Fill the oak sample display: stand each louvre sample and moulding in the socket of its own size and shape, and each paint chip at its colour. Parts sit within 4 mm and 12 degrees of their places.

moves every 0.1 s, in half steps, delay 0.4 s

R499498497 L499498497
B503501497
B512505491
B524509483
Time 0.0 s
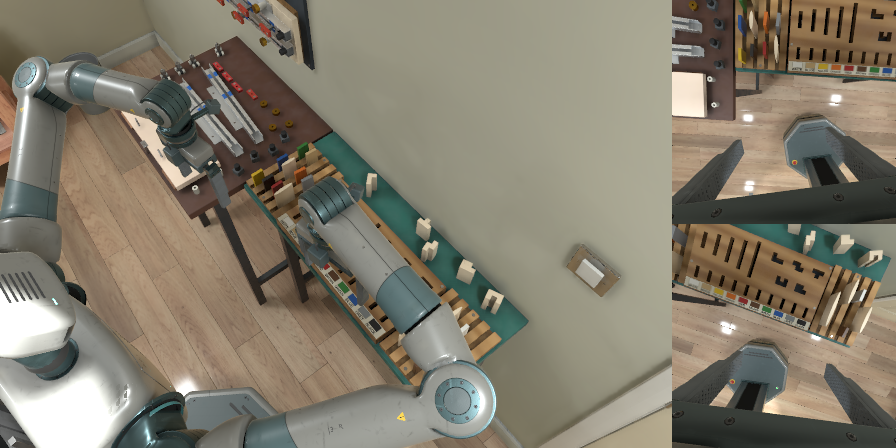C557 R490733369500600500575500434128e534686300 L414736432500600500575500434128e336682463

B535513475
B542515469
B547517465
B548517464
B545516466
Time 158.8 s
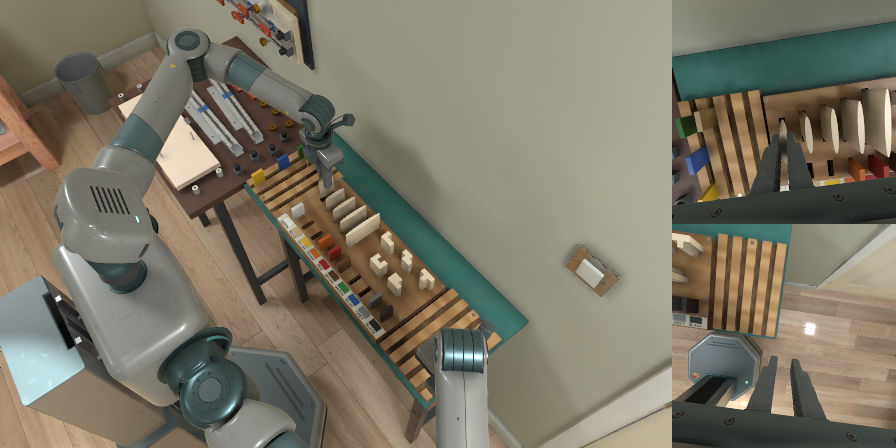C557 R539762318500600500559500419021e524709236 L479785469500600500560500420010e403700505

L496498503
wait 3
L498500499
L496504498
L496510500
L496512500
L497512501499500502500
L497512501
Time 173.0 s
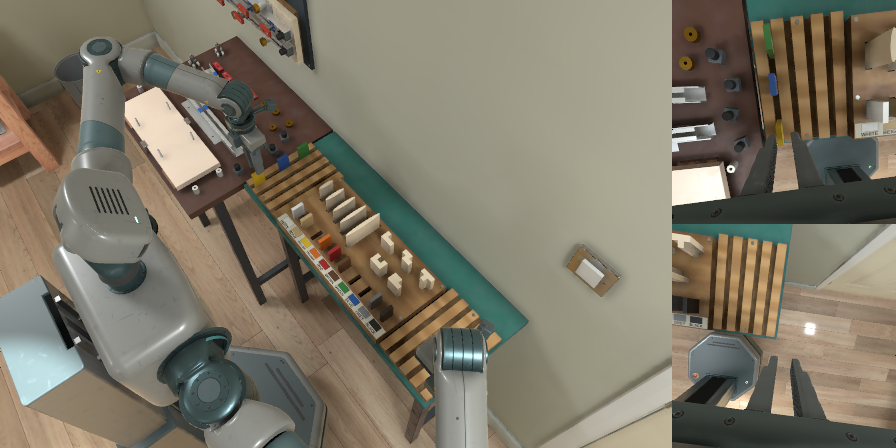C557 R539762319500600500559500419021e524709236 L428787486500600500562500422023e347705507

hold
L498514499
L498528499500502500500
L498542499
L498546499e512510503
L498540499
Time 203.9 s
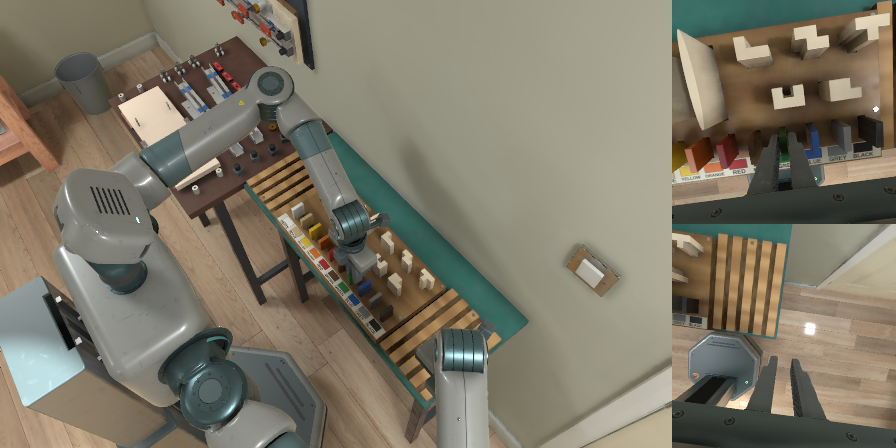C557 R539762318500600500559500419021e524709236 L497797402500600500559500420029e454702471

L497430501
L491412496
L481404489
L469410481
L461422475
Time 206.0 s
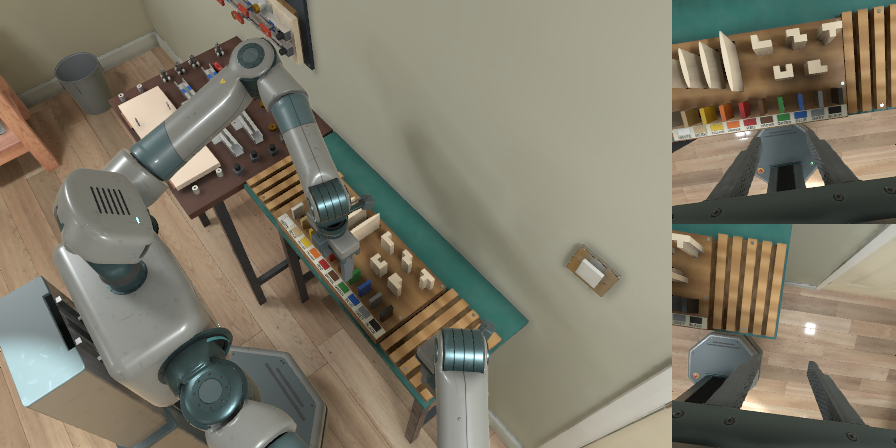C557 R539762319500600500559500419089e524709236 L488768396500600500560500420083e450682469

R497498501
hold
hold
hold
hold
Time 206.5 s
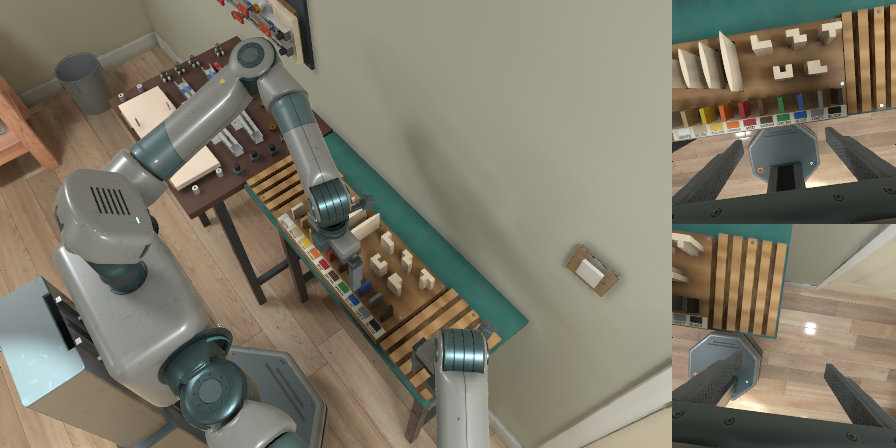C557 R539762318500600500559500419128e524709236 L488768396499600500560500420128e450681469

hold
hold
hold
hold
hold
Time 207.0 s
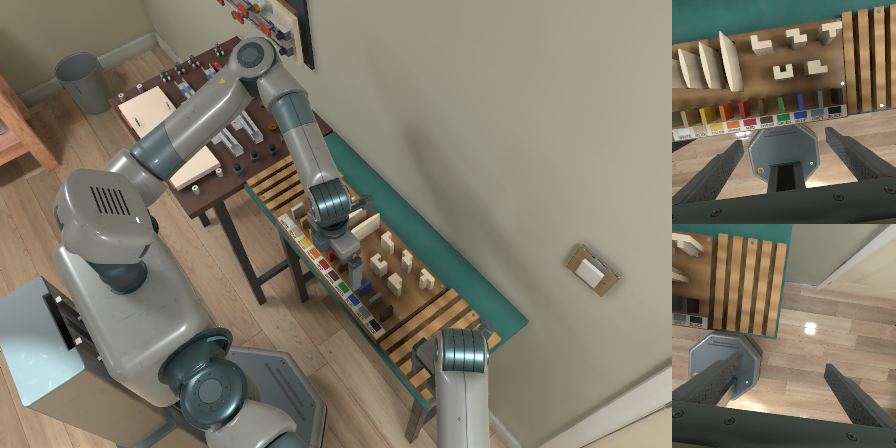C557 R539762318500600500559500419128e524709236 L488768396499600500560500420128e450681469

hold
hold
hold
hold
hold
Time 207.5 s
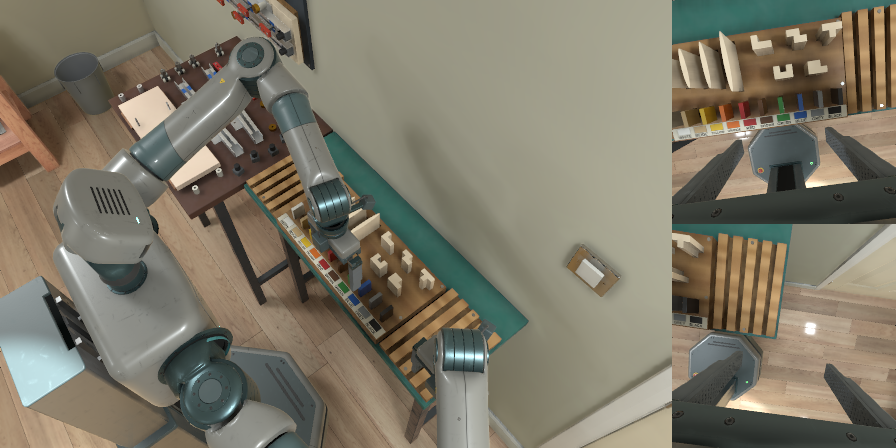C557 R539762318500600500559500419128e524709236 L488768396499600500560500420128e450681469

done
